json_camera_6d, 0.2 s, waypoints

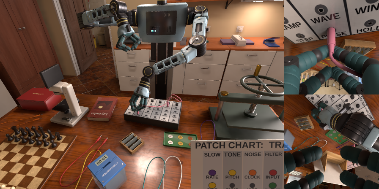R -56 -225 802, 29 94 19, 83 -34 44, 19, tips 19 -18 109, 19 18 109, -19 18 109, -19 -18 109. L -36 84 858, -34 94 0, 82 29 -50, 0, tips 17 4 128, 19 -6 128, -19 -5 131, -19 5 131. Base. Camera 1402, -5 -83 -56
{"right": {"position": [-0.056, -0.225, 0.802], "rotation": [-0.476, -0.031, 0.879, 0.832, -0.342, 0.438], "gripper": 0.019, "thumb": [0.019, -0.018, 0.109], "index": [0.019, 0.018, 0.109], "middle": [-0.019, 0.018, 0.109], "ring": [-0.019, -0.018, 0.109]}, "left": {"position": [-0.036, 0.084, 0.858], "rotation": [0.469, 0.171, 0.866, 0.817, 0.289, -0.500], "gripper": 0.000, "thumb": [0.017, 0.004, 0.128], "index": [0.019, -0.006, 0.128], "middle": [-0.019, -0.005, 0.131], "ring": [-0.019, 0.005, 0.131]}, "base": [0.000, 0.000, 0.000]}

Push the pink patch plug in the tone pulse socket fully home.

{"right": {"position": [-0.056, -0.225, 0.802], "rotation": [-0.477, -0.037, 0.878, 0.832, -0.342, 0.438], "gripper": 0.019, "thumb": [0.019, -0.018, 0.110], "index": [0.019, 0.018, 0.110], "middle": [-0.019, 0.018, 0.109], "ring": [-0.019, -0.018, 0.109]}, "left": {"position": [-0.031, 0.068, 0.852], "rotation": [0.471, 0.169, 0.866, 0.818, 0.284, -0.501], "gripper": 0.054, "thumb": [0.019, 0.034, 0.131], "index": [0.019, -0.035, 0.131], "middle": [-0.019, -0.032, 0.131], "ring": [-0.019, 0.032, 0.131]}, "base": [0.000, 0.000, 0.001]}
